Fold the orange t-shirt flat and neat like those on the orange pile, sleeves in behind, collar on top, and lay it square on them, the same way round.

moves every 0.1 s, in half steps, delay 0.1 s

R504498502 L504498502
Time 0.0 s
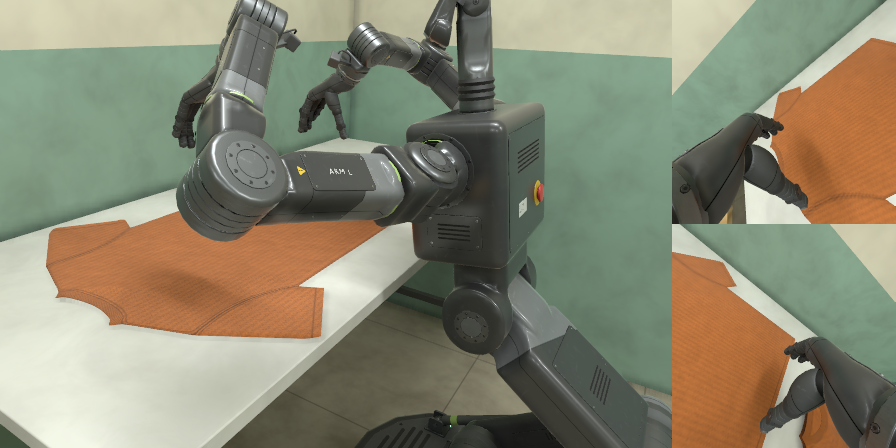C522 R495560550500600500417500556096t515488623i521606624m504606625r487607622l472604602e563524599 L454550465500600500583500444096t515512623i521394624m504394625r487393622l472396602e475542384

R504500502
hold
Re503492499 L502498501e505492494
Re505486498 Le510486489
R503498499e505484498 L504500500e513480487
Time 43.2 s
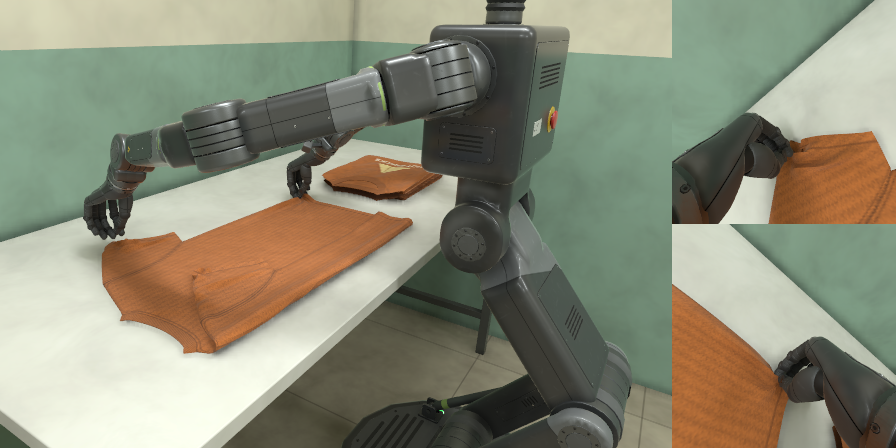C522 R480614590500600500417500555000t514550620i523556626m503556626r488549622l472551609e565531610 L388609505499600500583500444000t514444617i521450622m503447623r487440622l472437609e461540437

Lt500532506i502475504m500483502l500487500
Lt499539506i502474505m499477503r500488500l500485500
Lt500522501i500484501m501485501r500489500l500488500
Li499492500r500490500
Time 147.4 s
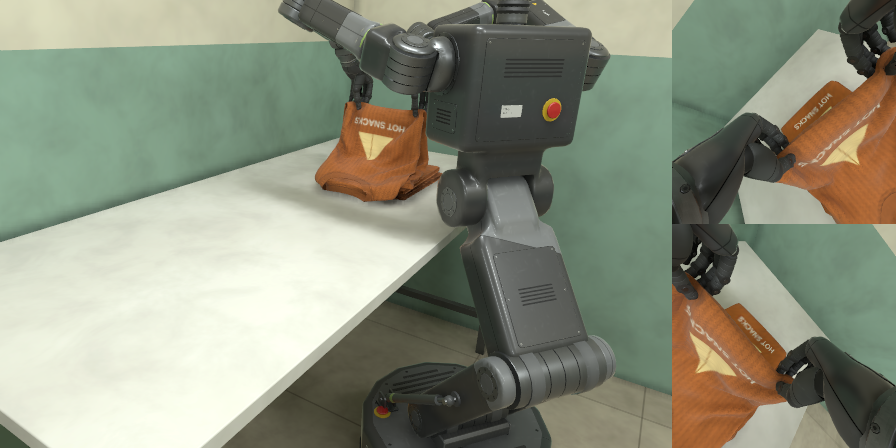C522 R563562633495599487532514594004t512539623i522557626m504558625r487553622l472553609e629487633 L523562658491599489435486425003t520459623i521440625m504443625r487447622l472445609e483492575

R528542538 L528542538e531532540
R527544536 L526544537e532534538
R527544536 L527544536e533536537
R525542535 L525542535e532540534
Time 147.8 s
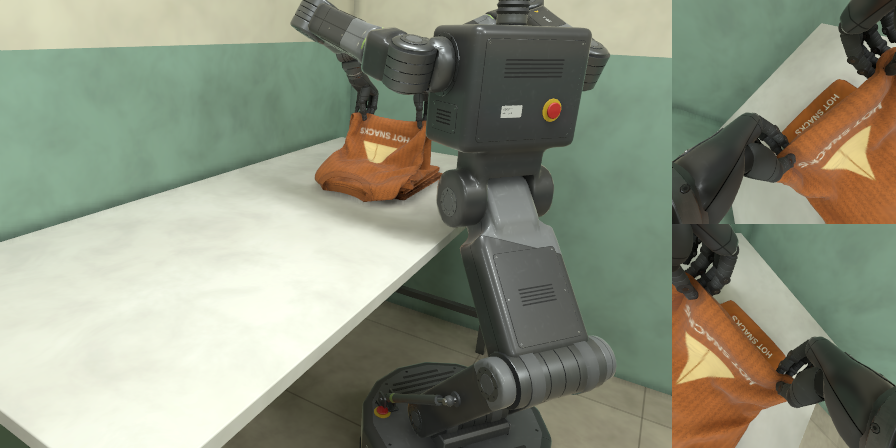C522 R568572641495599487532514594004t512539623i522557626m504558625r487553622l472553609e635493636 L528572666491599489435486425003t520459623i521440625m504443625r487447622l472445609e490499583

R525542535 L525542535e535542533
R524540532e509514504 L524540532e536538531
R524542532e516526508 L523542529e539540530
R522538531 L521540530
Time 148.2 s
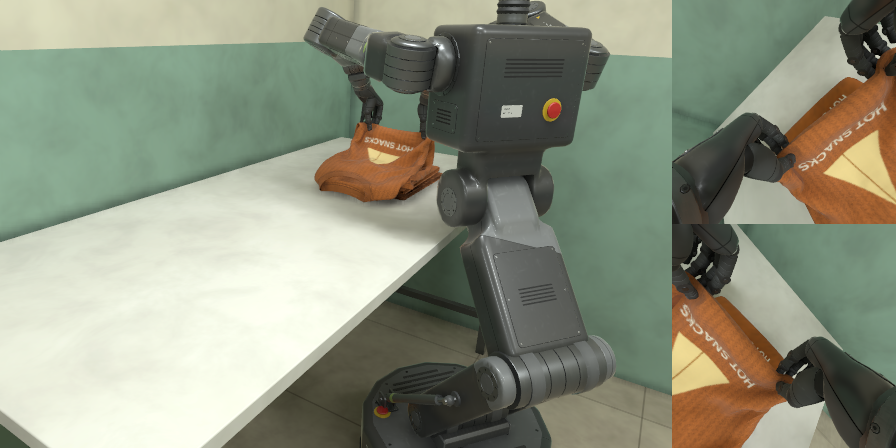C522 R573582649495599487532514594004t512539623i522557626m504558625r487553622l472553609e638497638 L533582674491599489435485425003t520459623i521440625m504443625r487447622l472445609e497507591

R522538529 L521538530
R520538528 L522538529
R520536528 L520536528
R518534527 L518534527
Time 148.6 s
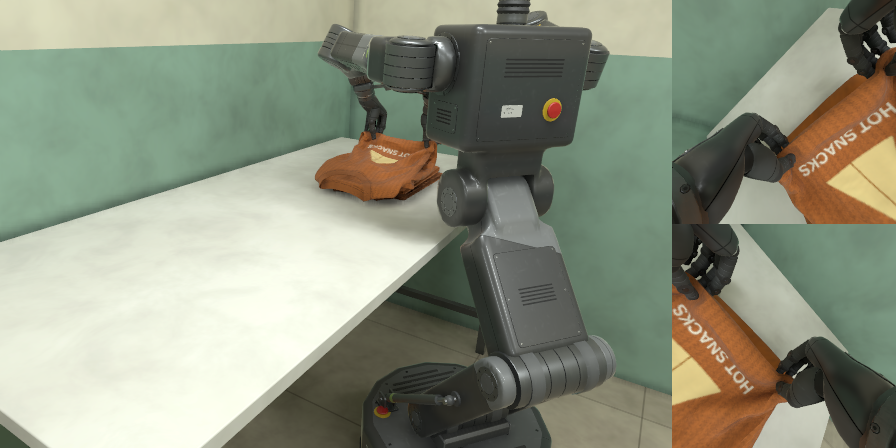C522 R577590656495599487532514594004t512539623i522557626m504558625r487553622l472553609e642503640 L537590680491599489435485425003t520459623i521440625m504443625r487447622l472445609e506516596

R517532524 L517532524
R518532522 L516530521
R514526521 L515526519
R513520515 L513520515
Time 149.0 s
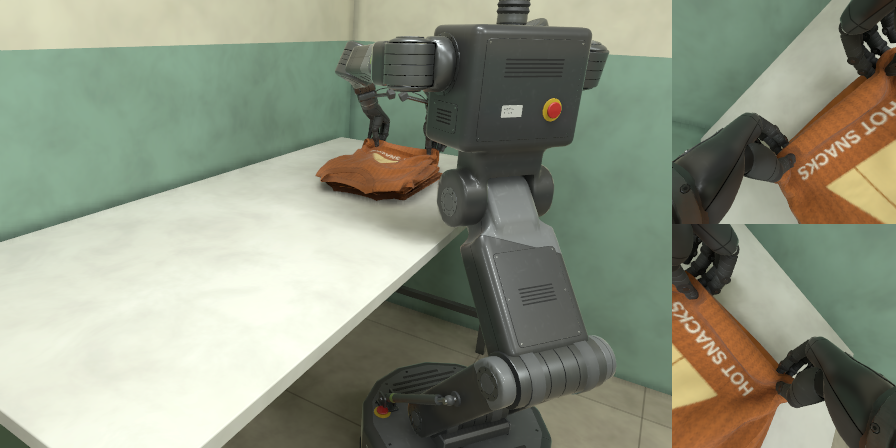C522 R581598661495599487532514594004t512539623i522557626m504558625r487553622l472553609e645508641 L541598686491599489435486425003t520459623i521440625m504443625r487447622l472445609e517526600

R510516512e498506499 L508516511
R506512510 L505512503e592544503
R503504504 L504506497503500499500
hold
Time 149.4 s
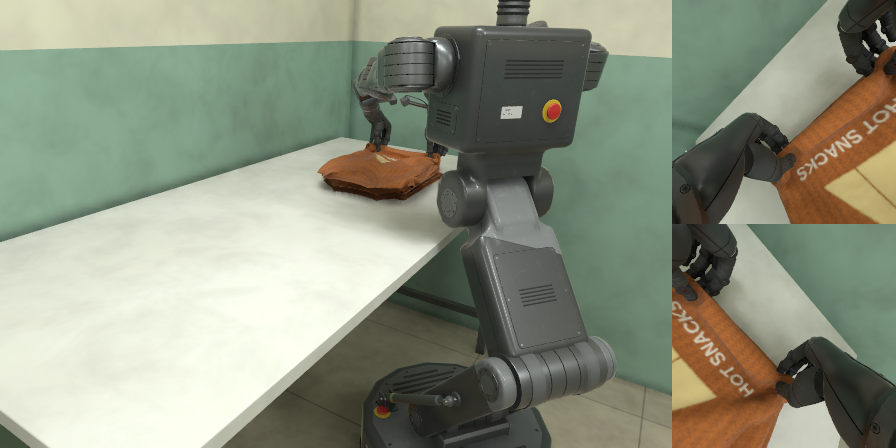C522 R583601664495599487532514594004t513539623i522557626m504558625r487553622l472553609e645510641 L543602689491599489435486425003t520459623i521440625m504443625r487447622l472445609e532535602

hold
hold
L497496496
hold
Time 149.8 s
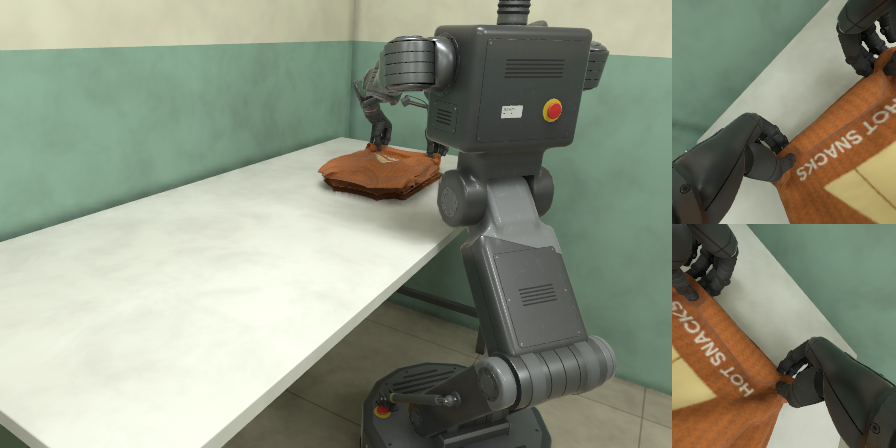C522 R583601664495599487532514594004t513539623i522557626m504558625r487553622l472553609e645510641 L543601689491599490435486425003t520459623i521440625m504443625r487447622l472445609e537537602

R498498499
hold
hold
hold
hold
R499498497
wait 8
L498498495500500500500
hold
hold
L500496496
hold
hold
hold
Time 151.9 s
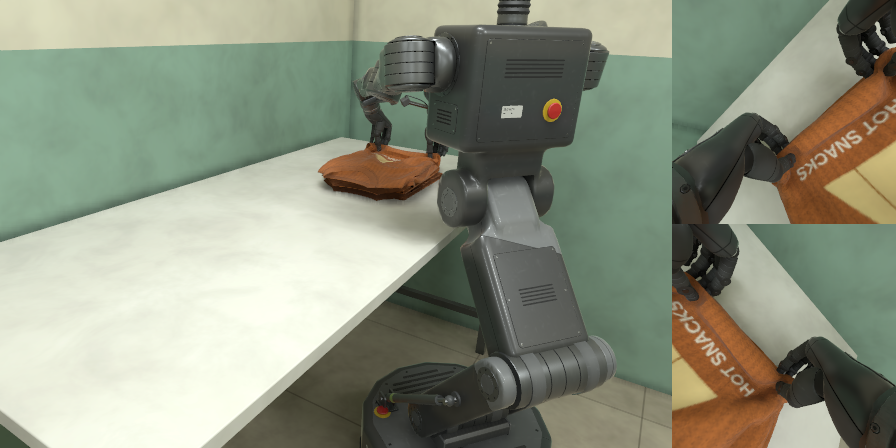C522 R583601664495599487532514594004t513539623i522557626m504558625r487553622l472553609e645510641 L543601689491599490435486425003t520459623i521440625m504443625r487447622l472445609e537536602

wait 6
Re489488499
Re479474496
R497496496e479472498 L497496496
R495490493e487484498 L493490496e441472502
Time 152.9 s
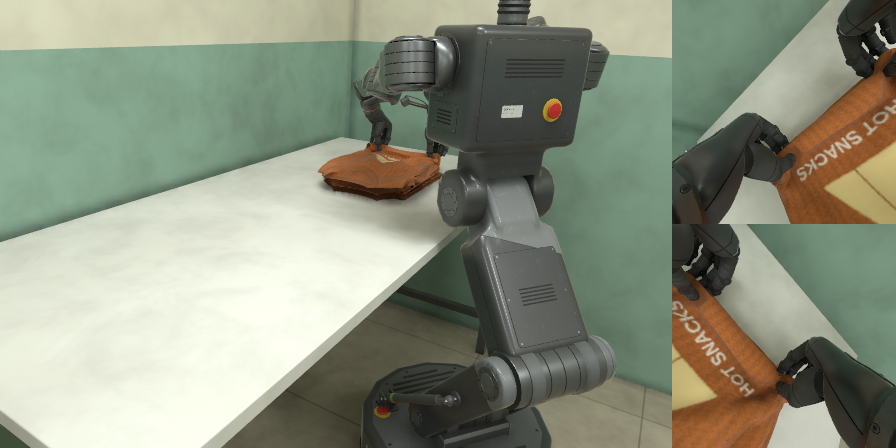C522 R583601664495599487532514594004t513539623i522557626m504558625r487553622l472553609e643507640 L543601689491599490435486425003t520459623i521440625m504443625r487447622l472445609e537536602

R491484487e498498499 L490484488e404452499
R490480484e504504500 L488482479e409454495
R488476479 L489472477
R483466471e503502499 L486462471
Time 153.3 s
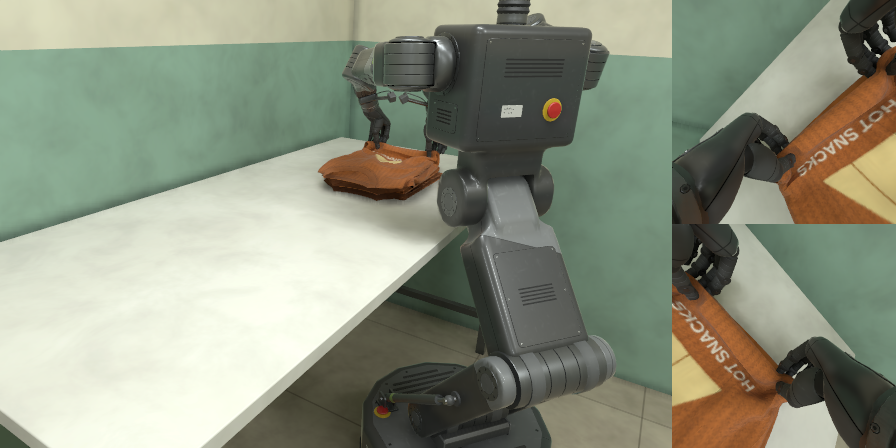C522 R581599662495599487532514594004t513539623i522557626m504558625r487553622l472553609e642505640 L541598687491599490435486425003t520459623i521440625m504443625r487447622l472445609e522528601

R479456465 L480456463
R478452460 L478452458
R474448458 L476448454
R471444454 L472442453
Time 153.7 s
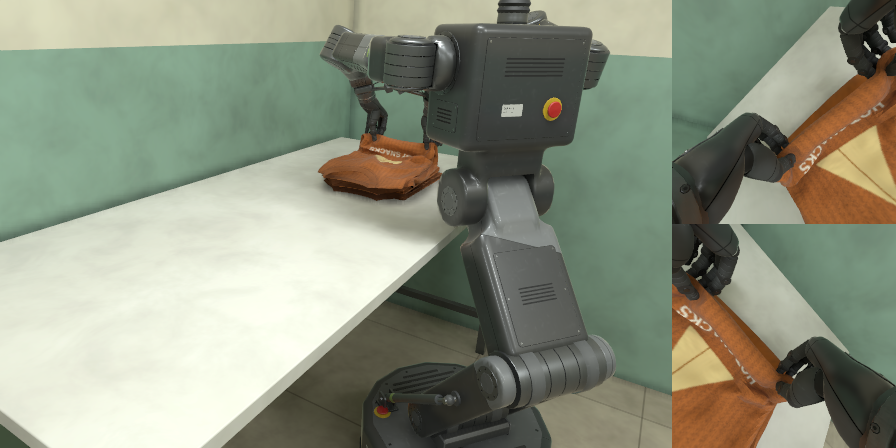C522 R577590655495599487532514594004t513539623i522557626m504558625r487553622l472553609e642503640 L537589680491599490435486425003t520459623i521440625m504443625r487447622l472445609e507517597

R470442452e474464489 L470442452
R469438449 L469438449
R468436448 L469438446
R467434446 L467434446
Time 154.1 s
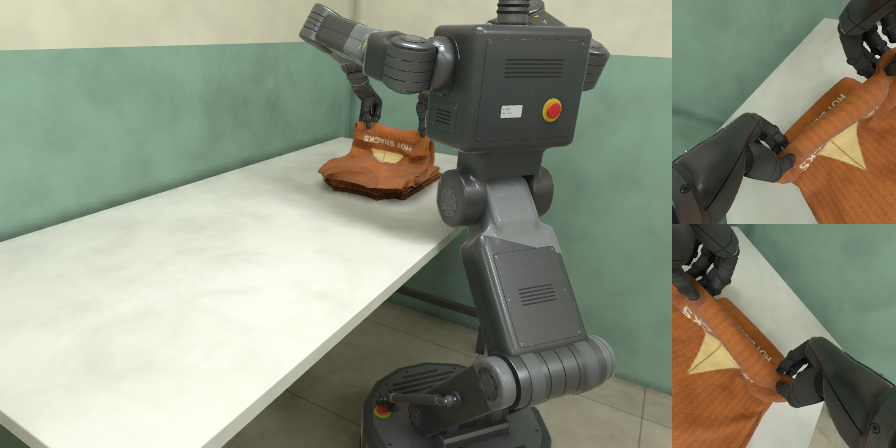C522 R570577645495599487532514594004t513539623i522557626m504558625r487553622l472553609e637496638 L530577669491599490435487425003t520459623i521440625m504443625r487447622l472445609e494505589

R467434446 L467434446
R466434443 L466432443e462452450
R466434443 L465434440
R465434440e461460474 L465434440
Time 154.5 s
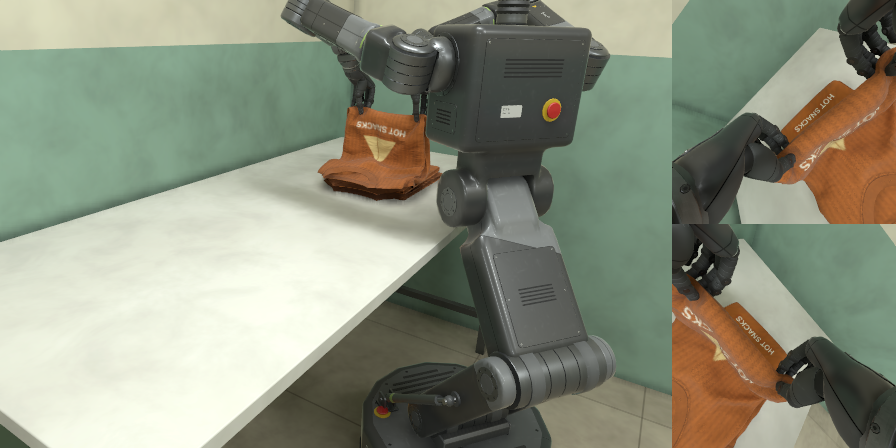C522 R563564633495599487532514594004t513539623i522557626m504558625r487553622l472553609e631489634 L523564658491599490435487425003t520459623i521440625m504443625r487447622l472445609e484494577

R465436440e461460471 L464434442
R465436440e460454464 L465434440
R466440443e461458463 L467438441
R466438443e461462463 L466438443
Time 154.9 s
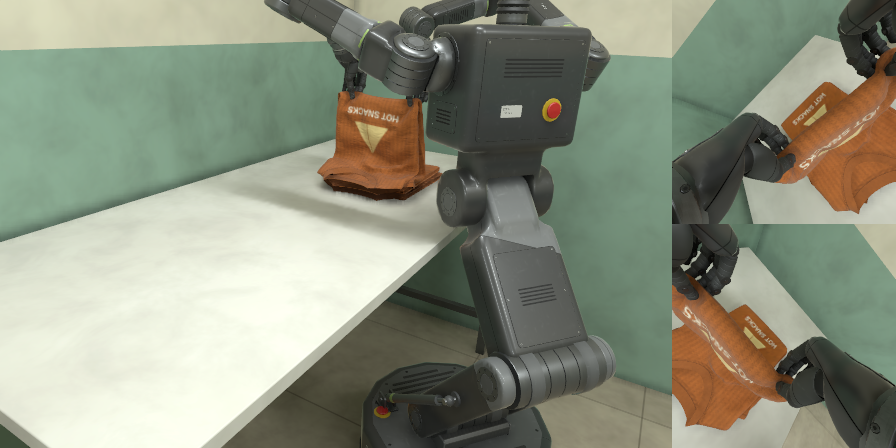C522 R555550621495599487532514594004t513539623i522557626m504558625r487553622l472553609e622480628 L515550645491599490435487425003t520459623i521440625m504443625r487447622l472445609e477487564

R468444444e463472466 L468442444
R469446445e464474464 L469444445
R469448446 L470448447
R470448447 L469450449
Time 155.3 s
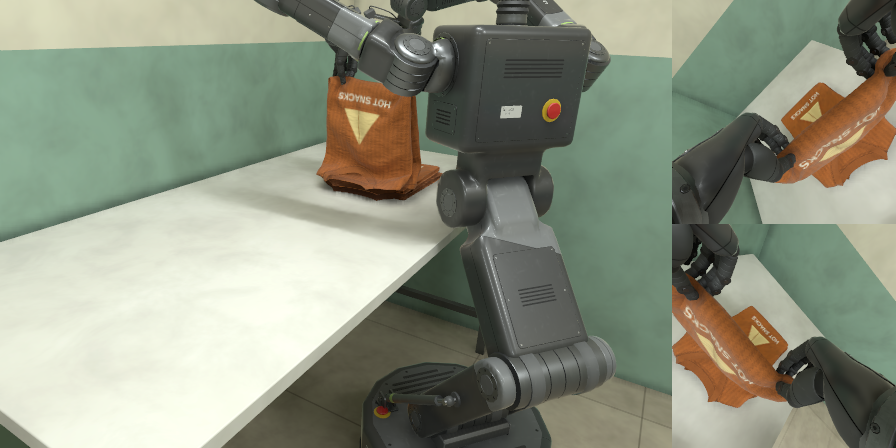C522 R548539609495599487532514594004t513539623i522557626m504558625r487553622l472553609e614473620 L508539633491599490435487425003t520459623i521440625m504443625r487447622l472445609e471484550

R471452450 L471452450
R473456451 L473454451
R476460454 L475458456
R478462458e469496473 L476460459e494498459
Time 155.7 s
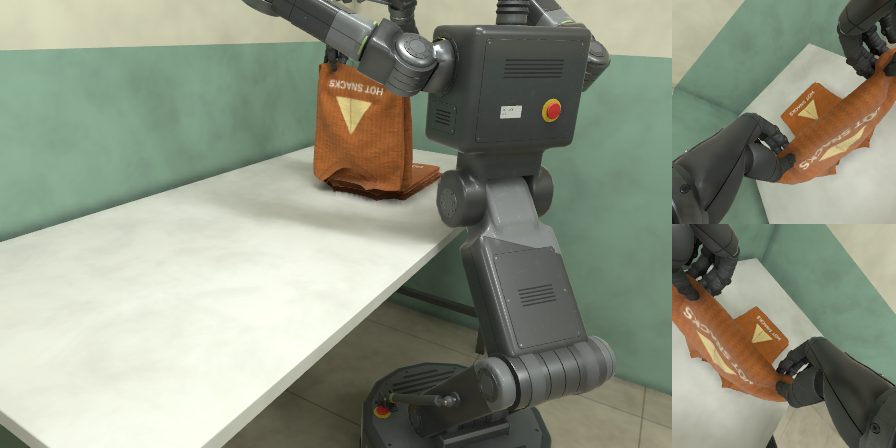C522 R540528597495599487532514594004t513539623i522557626m504558625r487553622l472553609e606468610 L500528622491599490435487425003t520459623i521440625m504443625r487447622l472445609e467484536

R479464461 L479464461
R482468464 L482466464
R483470467 L483468467
R484474470 L484472470
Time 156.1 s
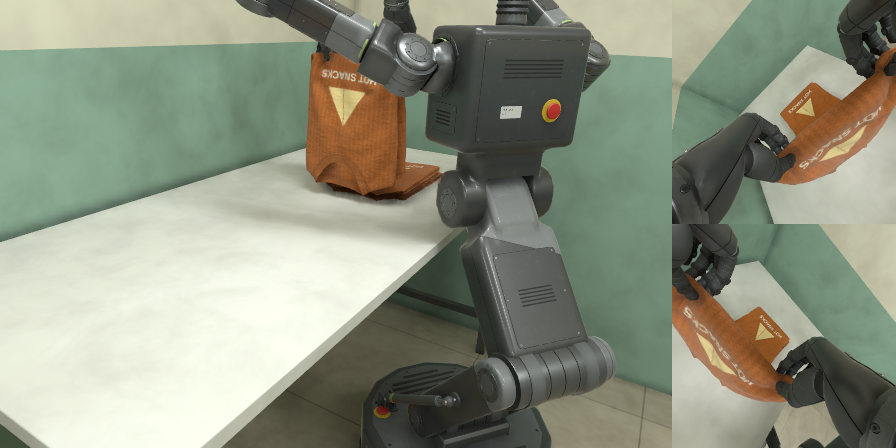C522 R536522590495599487532514594004t513539623i522557626m504558625r487553622l472553609e602467606 L496522615491599490435487425003t520459623i521440625m504443625r487447622l472445609e466484531

R488480479e478506487 L488478479
R496488489 L496488489
hold
hold
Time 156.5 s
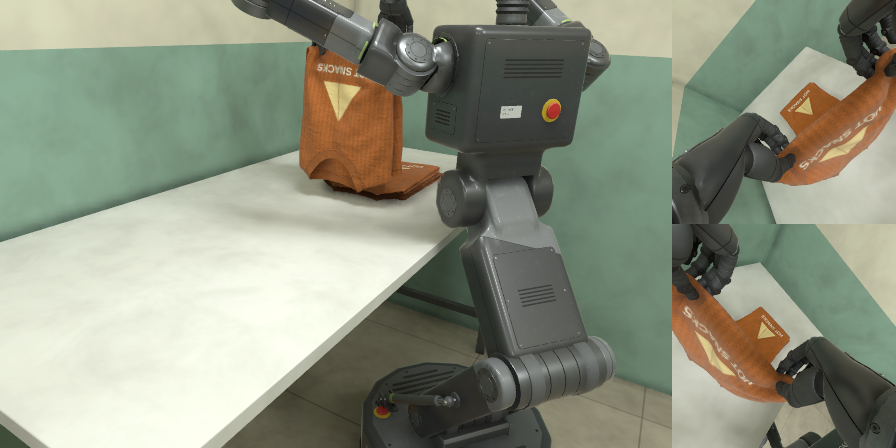C522 R534519586495599487532514594004t513539623i522557626m504558625r487553622l472553609e598467603 L494519611491599490435487425003t520459623i521440625m504443625r487447622l472445609e465485527

hold
L502498501
hold
R504498500 L504498502
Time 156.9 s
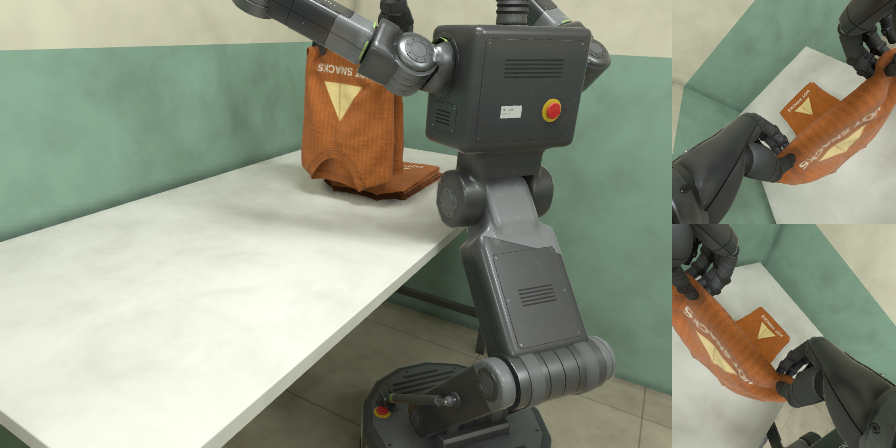C522 R534519586495599487532514594004t513539623i522557626m504558625r487553622l472553609e599467603 L494519611491599490435487425003t520459623i521440625m504443625r487447622l472445609e465485527

hold
hold
hold
hold
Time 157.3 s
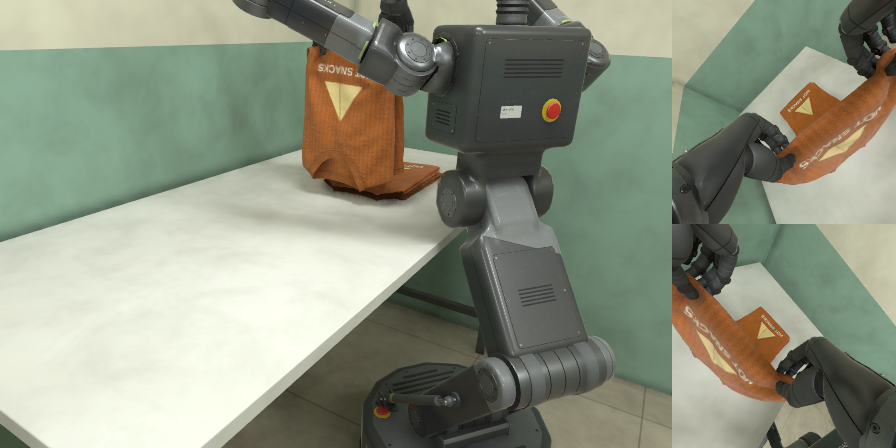C522 R534519586495599487532514594004t513539623i522557626m504558625r487553622l472553609e599467603 L494519611491599490435486425003t520459623i521440625m504443625r487447622l472445609e465485527

hold
B499502500
B493510500
B483522500
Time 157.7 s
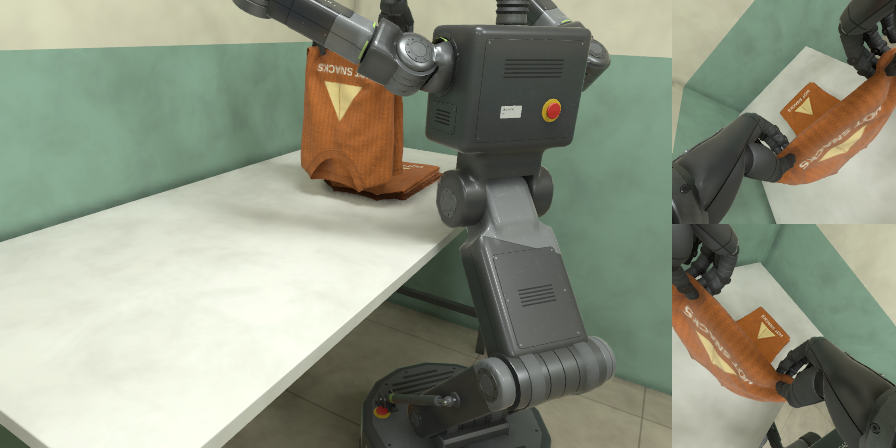C522 R534519586495599487532514594004t513539623i522557626m504558625r487553622l472553609e599467603 L494519611491599490435486425003t520459623i521440625m504443625r487447622l472445609e465485527

L496498489500500500500 B474533500
L495496484 B468542500
B465546500
B466544500
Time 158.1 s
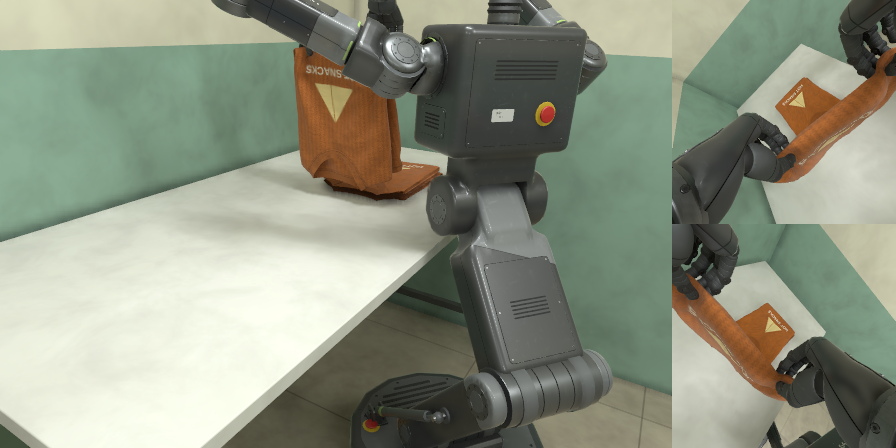C522 R524519570495599487532514594004t513539623i522557626m504558625r487553622l472553609e589467589 L484519595491599490435486425003t520459623i521440625m504443625r487447622l472445609e456485513

B470540500
B477530500
B486519500
hold
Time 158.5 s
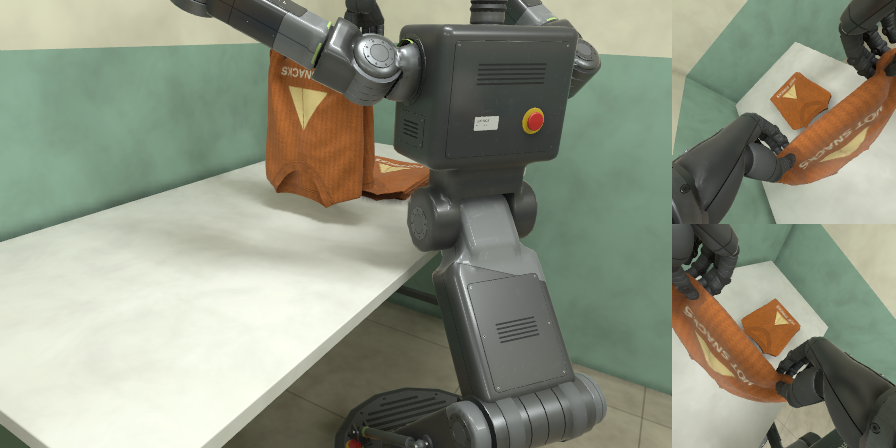C522 R512519552496599487532513594004t513539623i522557626m504558625r487553622l472553609e579467572 L472519577491599490435487425003t520459623i521440625m504443625r487447622l472445609e445484496

hold
hold
hold
hold
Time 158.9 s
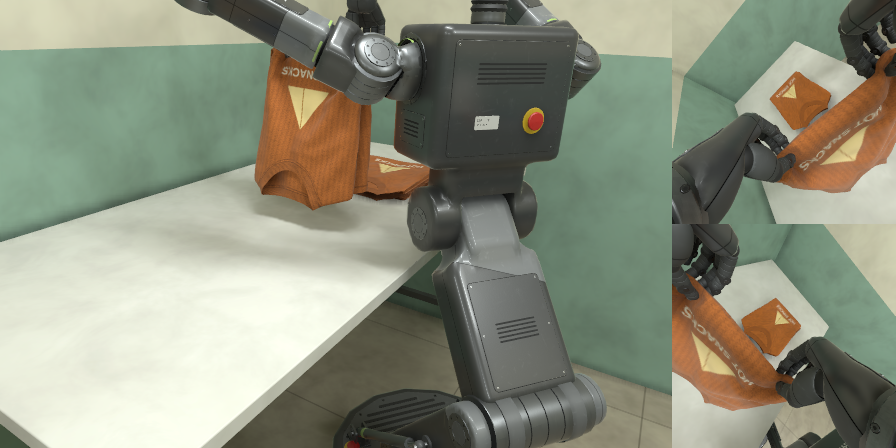C522 R513519554495599487532514594004t513539623i522557626m504558625r487553622l472553609e578467571 L474519579491599489435486425003t520459623i521440625m504443625r487447622l472445609e444484495

hold
hold
hold
hold
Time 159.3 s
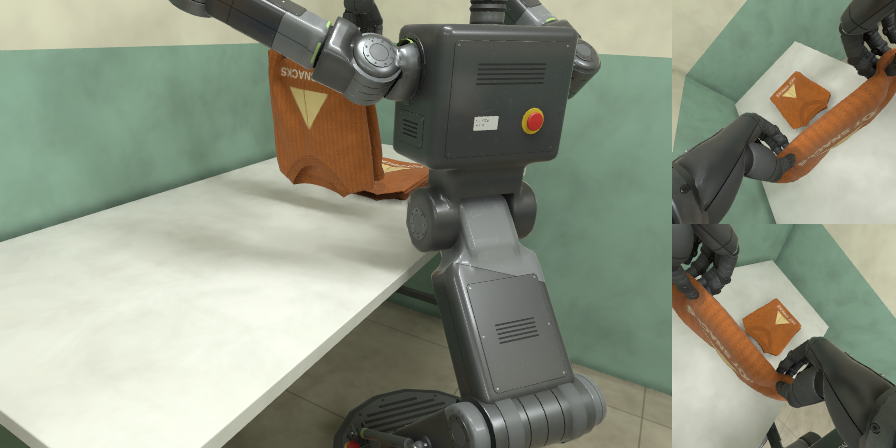C522 R512519553495599487532514594004t513539623i522557626m504558625r487553622l472553609e577467570 L472519578491599490435486425003t520459623i521440625m504443625r487447622l472445609e443485494

hold
hold
hold
hold
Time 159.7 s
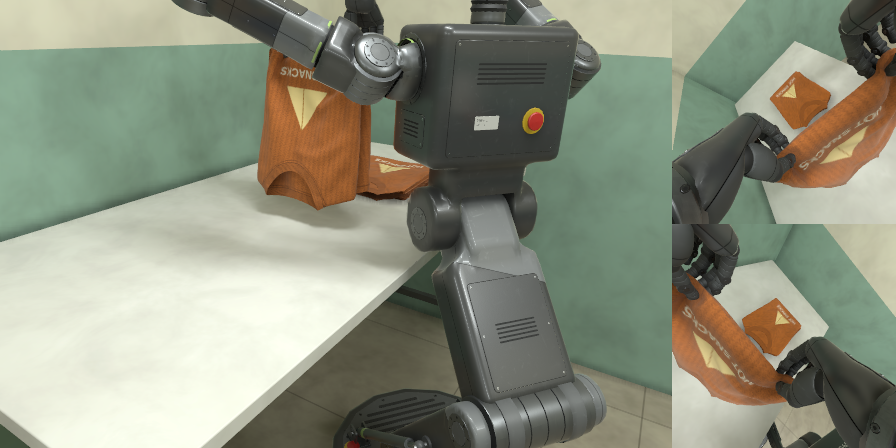C522 R512519553495599487532514594004t513539623i522557626m504558625r487553622l472553609e577467570 L472519578491599489435486425003t520459623i521440625m504443625r487447622l472445609e443485494

hold
hold
hold
hold
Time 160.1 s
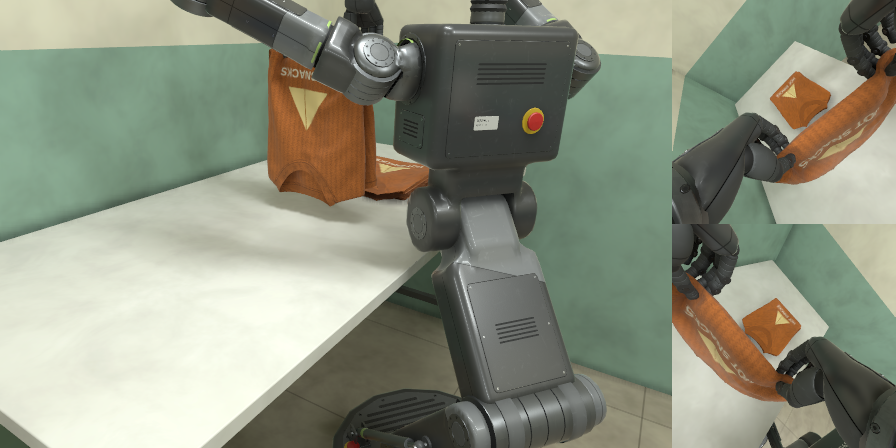C522 R512519553495599487532514594004t513539623i522557626m504558625r487553622l472553609e577467570 L472519578491599489435486425003t520459623i521440625m504443625r487447622l472445609e443485494

hold
hold
hold
hold
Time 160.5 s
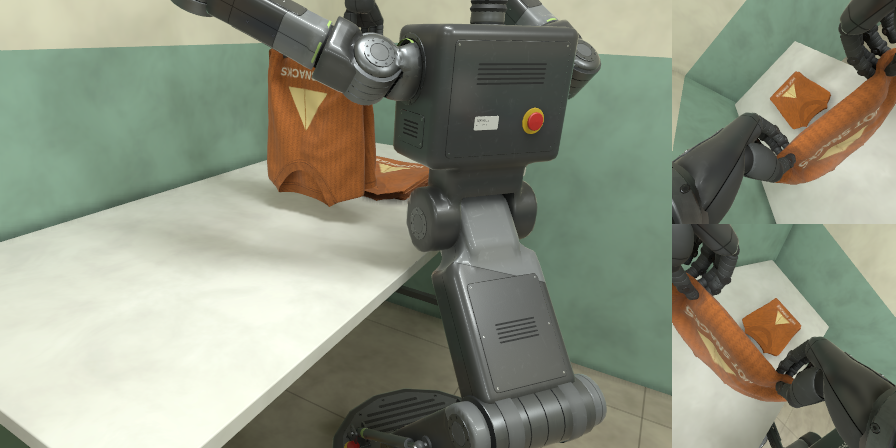C522 R512519553495599487532514594004t513539623i522557626m504558625r487553622l472553609e577467570 L472519578491599489435486425003t520459623i521440625m504443625r487447622l472445609e443485494

hold
hold
hold
hold
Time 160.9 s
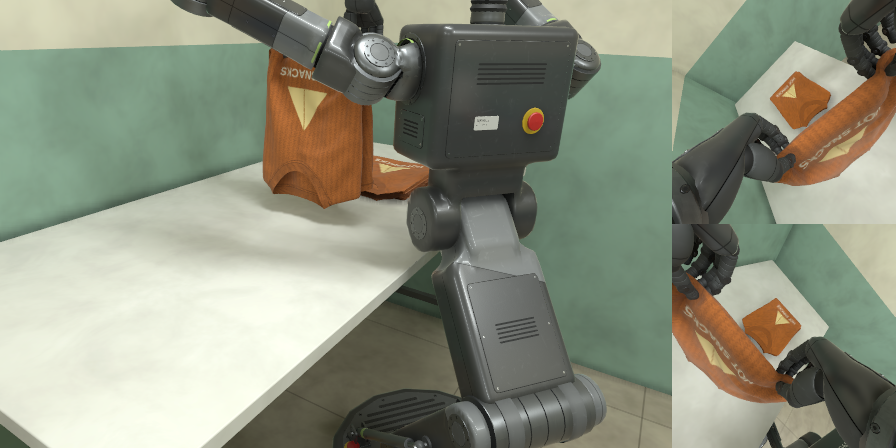C522 R512519553495599487532514594004t513539623i522557626m504558625r487553622l472553609e577467570 L472519578491599489435486425003t520459623i521440625m504443625r487447622l472445609e443485494

hold
hold
hold
hold
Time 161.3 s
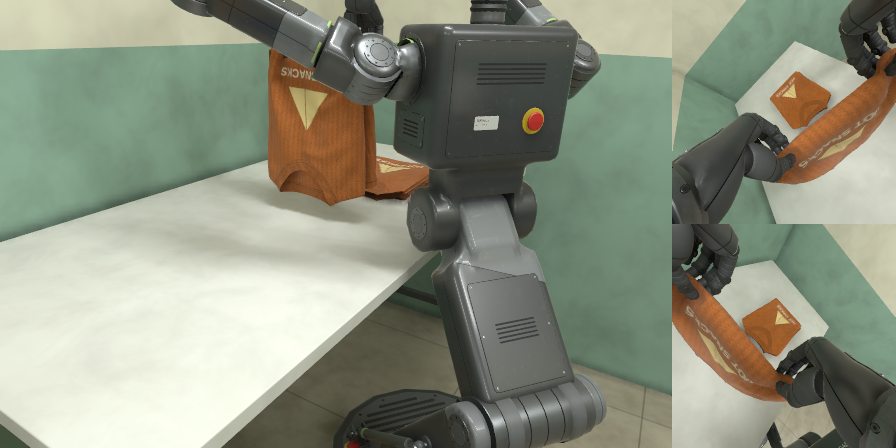C522 R512519553495599487532514594004t513539623i522557626m504558625r487553622l472553609e577467570 L472519578491599489435486425003t520459623i521440625m504443625r487447622l472445609e443485494

hold
hold
hold
hold
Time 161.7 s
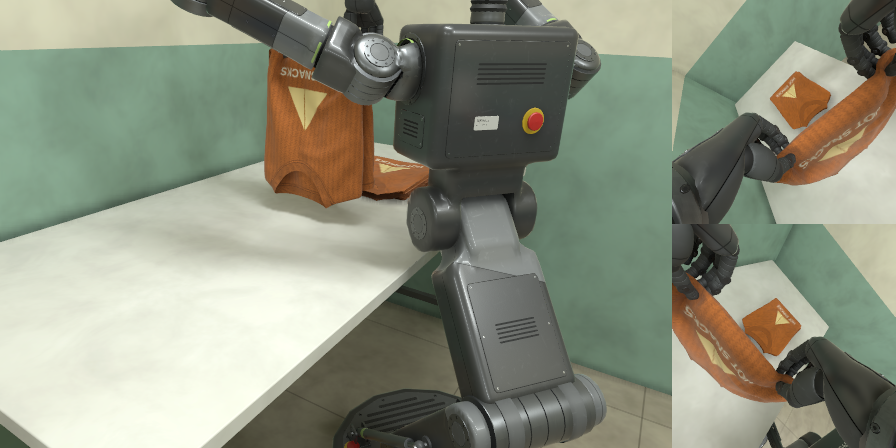C522 R512519553495599487532514594004t513539623i522557626m504558625r487553622l472553609e577467570 L472519578491599489435486425003t520459623i521440625m504443625r487447622l472445609e443485494

R504512500e499494493 L502512501
R504526502e502488487 L502528501
R504534502e501488485 L502534501
R504532502e497496492 L504532502
